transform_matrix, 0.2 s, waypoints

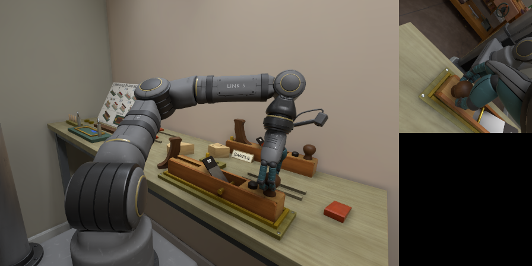R 370 -156 103, 28 -2 -96, -96 2 -28, 32, tips 6 16 104, 19 59 105, 3 63 105. Base. Camera -77 -302 335, 74 62 -27, 65 -76 3
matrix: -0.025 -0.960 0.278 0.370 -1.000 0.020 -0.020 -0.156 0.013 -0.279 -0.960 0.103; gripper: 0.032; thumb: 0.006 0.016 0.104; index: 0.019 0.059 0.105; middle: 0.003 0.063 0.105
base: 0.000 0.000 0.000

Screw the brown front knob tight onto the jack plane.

matrix: 0.074 -0.960 0.271 0.368 -0.997 -0.069 0.029 -0.152 -0.009 -0.272 -0.962 0.105; gripper: 0.033; thumb: 0.005 0.015 0.104; index: 0.019 0.060 0.105; middle: 0.003 0.065 0.105
